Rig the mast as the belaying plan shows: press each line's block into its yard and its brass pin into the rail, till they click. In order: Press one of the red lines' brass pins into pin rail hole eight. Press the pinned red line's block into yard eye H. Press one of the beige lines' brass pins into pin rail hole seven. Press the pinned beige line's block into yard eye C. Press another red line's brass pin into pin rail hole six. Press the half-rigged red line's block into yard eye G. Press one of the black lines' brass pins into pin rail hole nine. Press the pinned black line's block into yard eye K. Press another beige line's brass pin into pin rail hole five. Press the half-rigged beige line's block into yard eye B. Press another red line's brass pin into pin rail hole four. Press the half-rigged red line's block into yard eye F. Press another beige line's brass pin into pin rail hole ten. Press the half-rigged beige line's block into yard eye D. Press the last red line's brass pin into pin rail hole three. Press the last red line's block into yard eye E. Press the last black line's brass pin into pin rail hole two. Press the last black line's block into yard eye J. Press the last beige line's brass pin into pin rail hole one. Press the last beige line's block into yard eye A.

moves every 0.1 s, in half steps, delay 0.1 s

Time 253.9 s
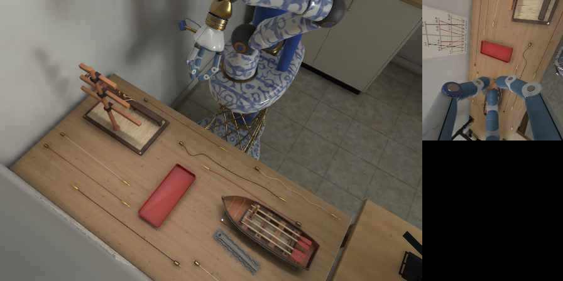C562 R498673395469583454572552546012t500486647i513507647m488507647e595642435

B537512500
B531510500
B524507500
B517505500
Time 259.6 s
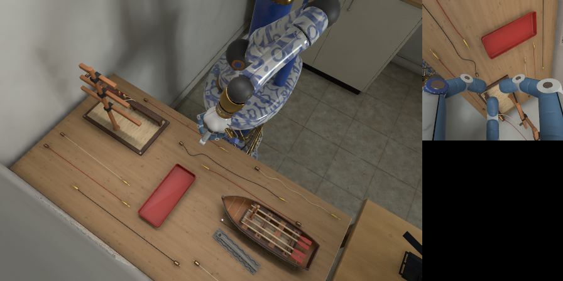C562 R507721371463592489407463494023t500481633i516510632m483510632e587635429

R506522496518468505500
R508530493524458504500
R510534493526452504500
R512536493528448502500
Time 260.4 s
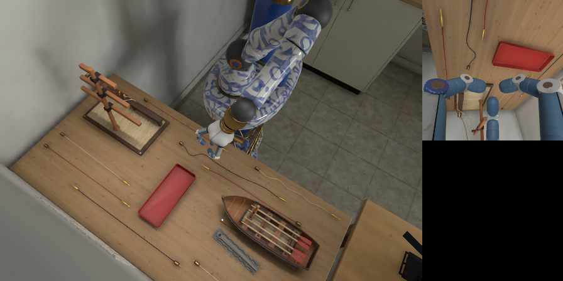C562 R510734369462593499434472430023t500481633i516510632m483510632e579632423

R510536493530448498500
R510536493530448498500
R512536493530448496500
R512536493530448496500
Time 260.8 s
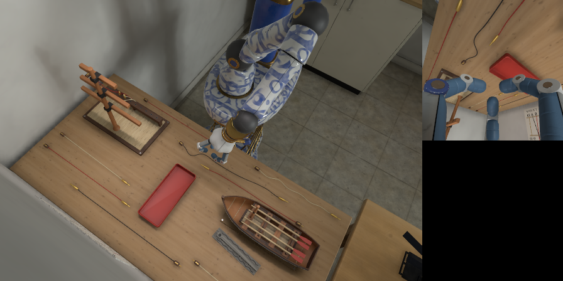C562 R513743368462592506471494404023t500481633i516510632m483510632e575634415

R510536493530448496500
R510536493528448494500
R510536493528450492500
R510536493530450492500
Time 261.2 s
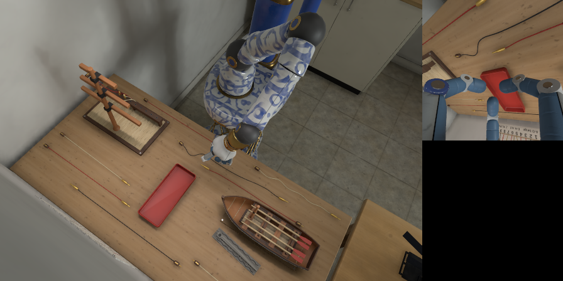C562 R515751366462592511509516402023t500481633i516510632m483510632e572637407

R512538493530448492500
R512538493529448490500e510530467
R510536493529450490500e524540468
R512536493529448490500e528544468
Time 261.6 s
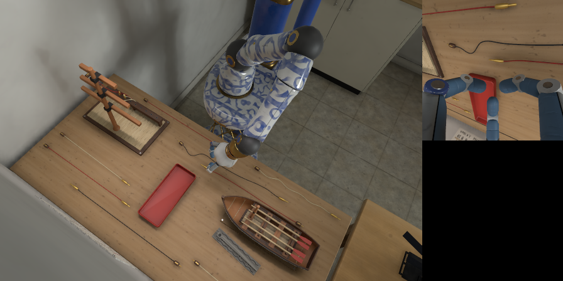C562 R517759365462591518545535418023t500481633i516510632m483510632e574643400

R510536493527450488500e526542472
R508532495525454488500e518536475
R508526495521462491500e511528479
R506518496516474493500e507520486
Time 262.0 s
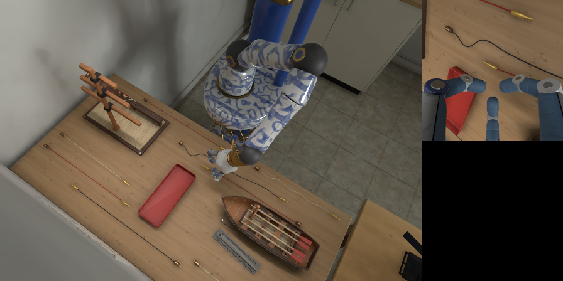C562 R519765364462590522569543442023t500481633i516510632m483510632e577650396

R504512498510484495500e505514492
R500506500504492498500e504508496
R500502500
hold
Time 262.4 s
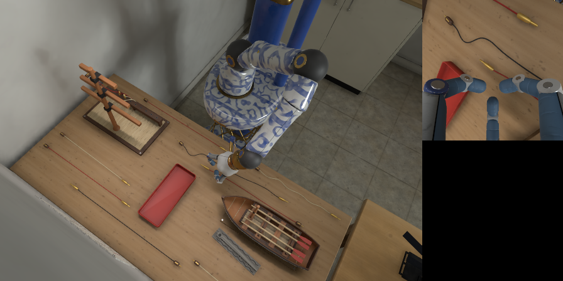C562 R519767364462590523576544452023t500481633i516510632m483510632e579653393

R500500500500500500500
hold
hold
hold
R498498502
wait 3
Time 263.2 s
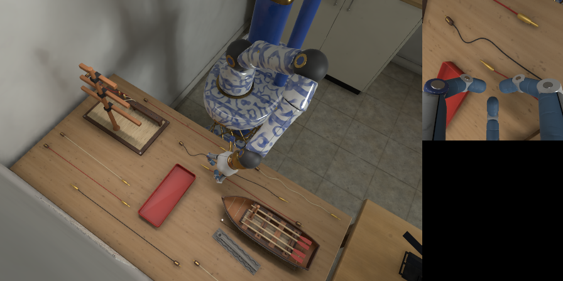C562 R519767364462590523576544452023t500481633i516510632m483510632e579653393

R492510505
R485524509
R473542516e496530474
R467554518e494540466
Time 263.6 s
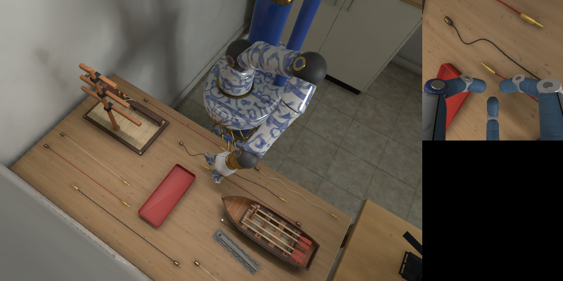C562 R516772366462590524576545452023t500481633i516510632m483510632e578656390

R467554518e486536467
R471546518e480526471
R479534513e483520479
R488524507e489516485
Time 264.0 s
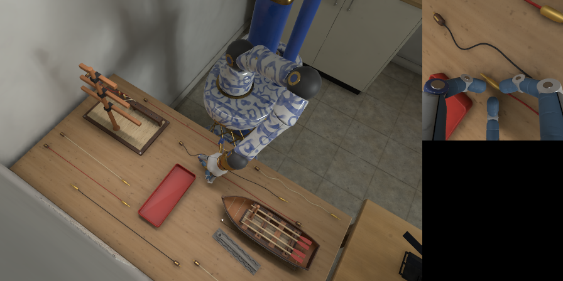C562 R510782369462589524576545452023t500481633i516510632m483510632e575662384

R496516502e495510490
R498512502m500500501e498508494
R498510502i500501502e498508496
Ri501502503m499502503e500508496
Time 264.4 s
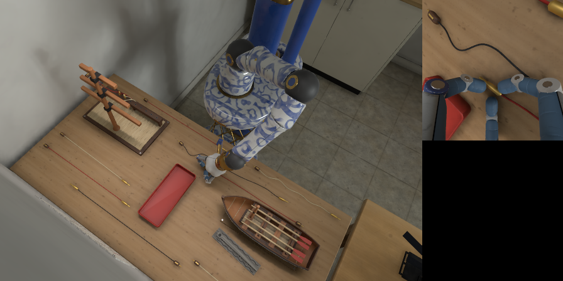C562 R510784369463590523576544452020t500481633i516507630m484507630e574663383

Ri501503504m499503504
Ri501504504m499504504
Rt500503500i499502503m501503503
Rt500505500i497500502m503500502
Rt500505500i497500502m503500502
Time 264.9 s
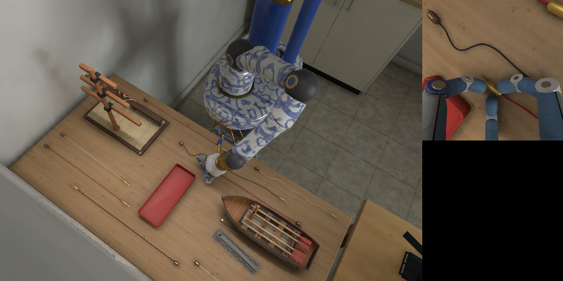C562 R510784369463590523576544452016t500484633i514506631m485506631e574663383

Rt500505500i497500502m503500502
Rt500499500i499502502m503500502
Ri501503502m504500502
Rm504500501
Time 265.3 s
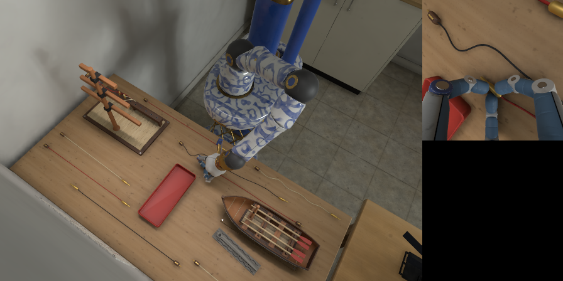C562 R510784369463590523576544452011t500484633i512505631m489504631e574663383

Rm504500501
R498508502t500502499i499502501m501502500
Rt500504498i496501499m503501498
Ri496500499
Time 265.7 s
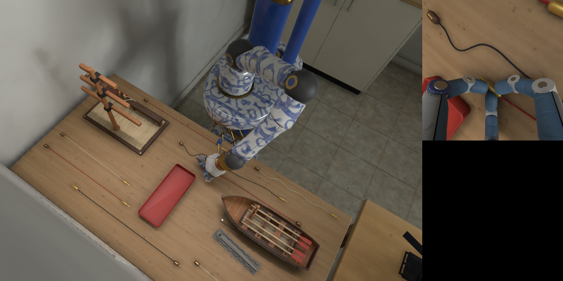C562 R510784369463590523576544452009t500485632i512505631m491503631e574663383

Rm504500498
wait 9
R498504500
R498500500
R498492500t500501500i495500498m505500498
R498482500t500501500m505500497
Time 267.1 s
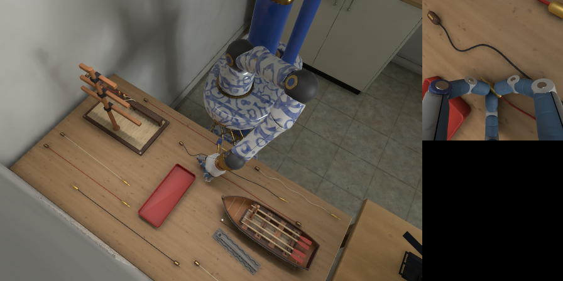C562 R509783369463590524576544452008t500487631i512505631m491503631e574663383

R500468500t500502499i496499498m504499497
R502462500
R500466500
R500476502
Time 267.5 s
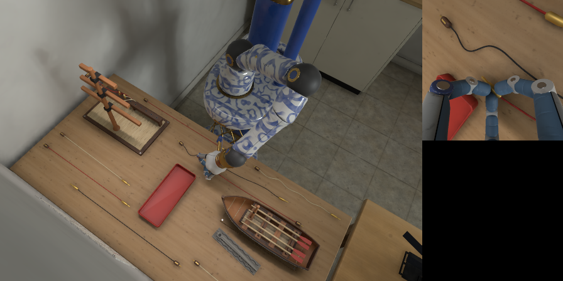C562 R509776369462590523576544452007t500488630i511505631m491504631e575658387

R500486500
hold
hold
Rm505499497
hold
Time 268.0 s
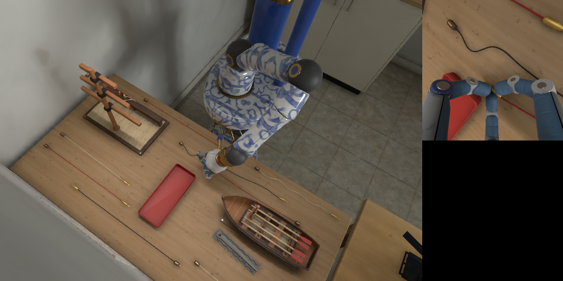C562 R510775369462590524576544452007t500488630i511505631m491504631e575657388

R500498500i495499497
R502488500498500498500
R506474498496500496500
R512452493492500497500i494499497m506499496
R515432489490498497500
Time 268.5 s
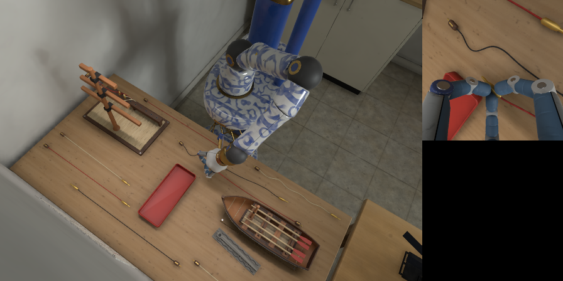C562 R510771369464591522577542451007t500488630i511505631m491504631e575652392

R521412487488498495500
R523400484486498493500
R525394484483498491500
R527392484483498491500
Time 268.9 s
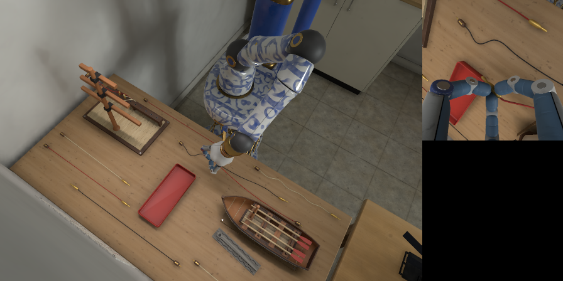C562 R515752366468594512579533449007t500488630i511505631m491504631e573637408

R525392484484498493500
R525392484484496493500
R525392484484496493500
R525394484484498493500
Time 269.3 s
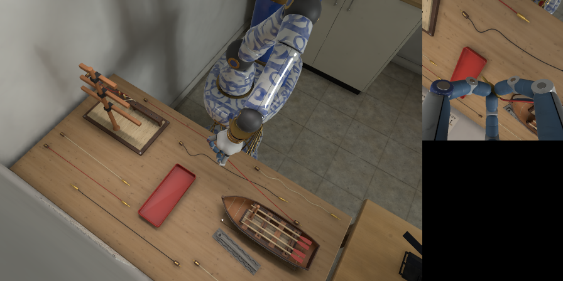C562 R521730362474596499582522447007t500488630i511505631m491504631e565625428

R525394482484498493500e455470579
R525394482483498491500t500500501e468482568
R527392484483498491500e498492558
R527392484484498493500e521502547
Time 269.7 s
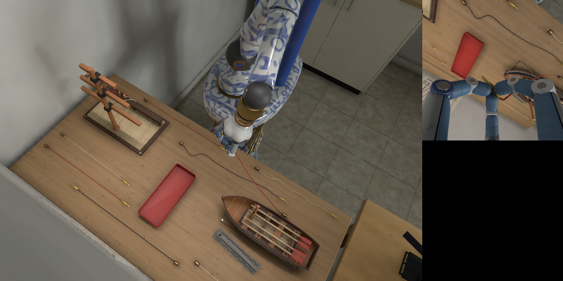C562 R526708358480597486584510446007t500488631i511505631m491504631e559620443

R527392484484498493500e528506536
R527390482483496491500e524506528
R525392482483496491500e515504521
R527390482483496491500e499500520
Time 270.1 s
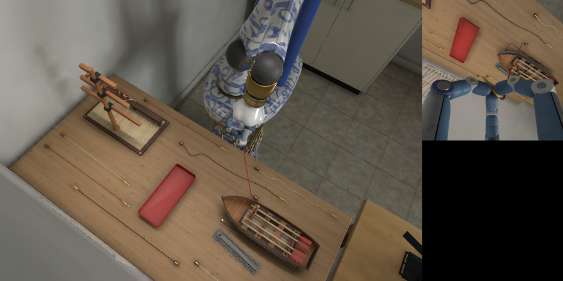C562 R532685355486596475585498447007t500488631i511505631m491504631e564621449

R527390484483498491500e485496519
R527392484483498491500
R527394482481496491500
R527396482483496491500
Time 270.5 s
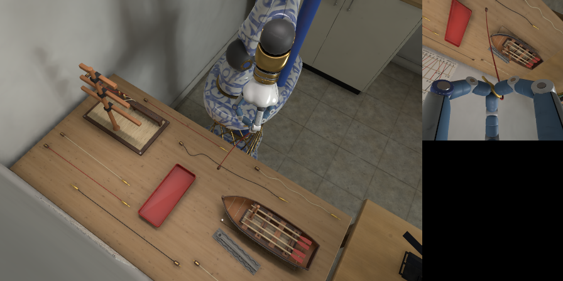C562 R537663351492593463585487450007t500488631i511505631m491504631e561621452

R523404486485496491500i494499496
R519418487486498493500
R515440491490498495500e496498494
R512460493494498496500
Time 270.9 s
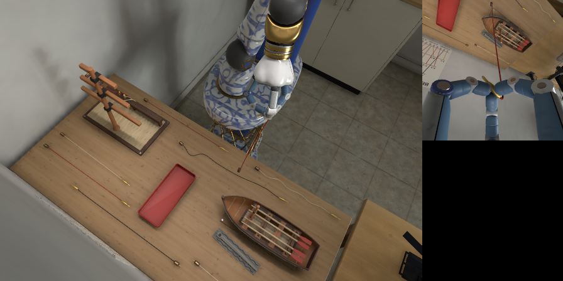C562 R542645348498589454585477453007t500488631i511505631m491504631e558620450

R504480496496500498500
hold
hold
Rm507500496
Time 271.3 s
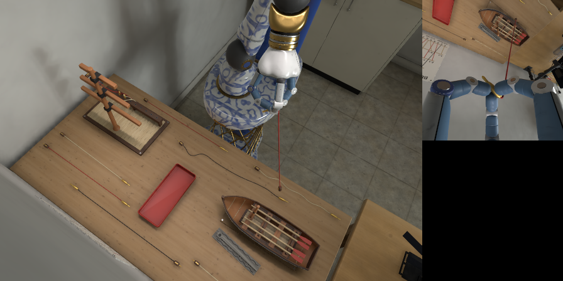C562 R543641347499588452585475454007t500488631i511505631m491504631e558620450

R500500500
hold
hold
Ri493499496 B500501500
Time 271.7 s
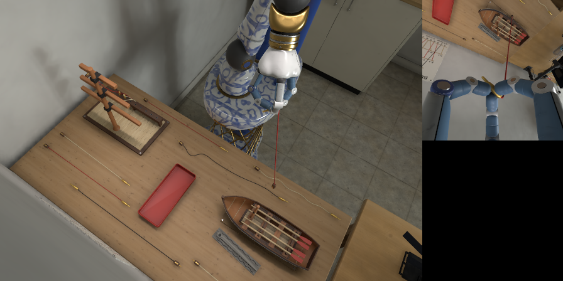C562 R543641347499588452585475454007t500488631i511506631m491504631e558620450

B500507500
B500517500
B500527500
B500534500
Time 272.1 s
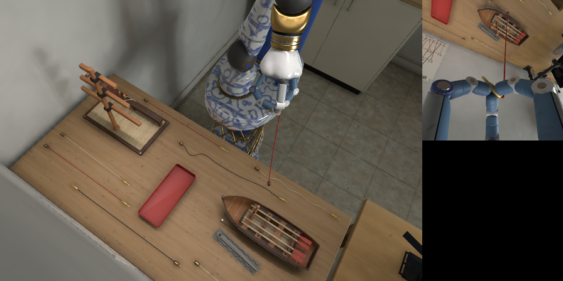C562 R546641345500588452585475454007t500488631i511506631m491504631e563620447

B500540500
B500543500
B500544500
B501541500
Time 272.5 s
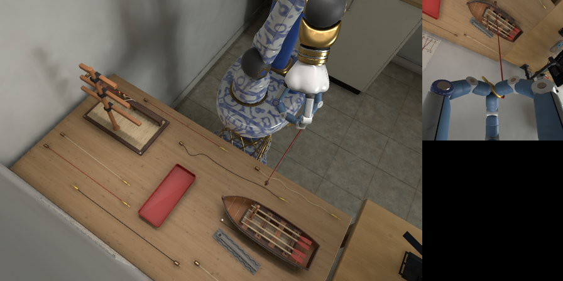C562 R561641335499588452585475454007t500488631i511506631m491504631e578620437

B501536500
B500530499
B500522499
B500512500
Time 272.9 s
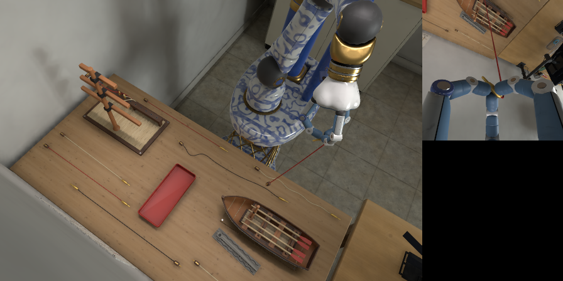C562 R573641327499588452585475454007t500488631i511506631m491504631e589620430

Rm507499496
hold
hold
hold
